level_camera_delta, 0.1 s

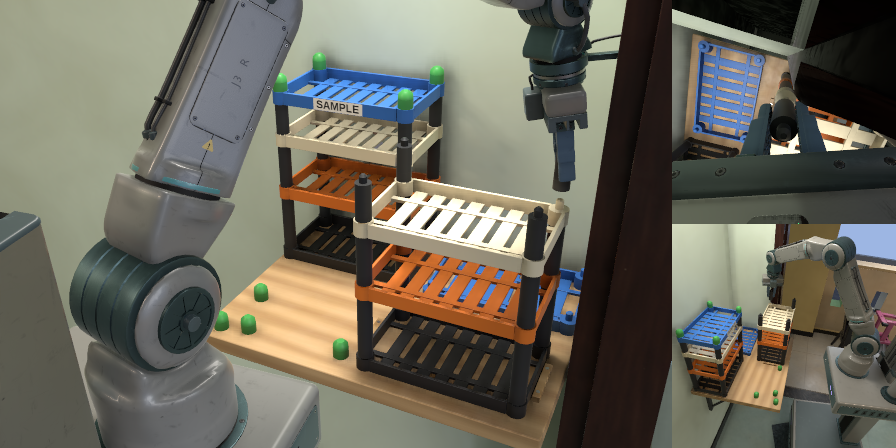R 294 400 887, 17 99 -2, -13 0 -99, 22. Base. Camera 1473, -1 47 88, 100 3 0

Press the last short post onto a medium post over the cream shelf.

R500500499500500500478 B500500500
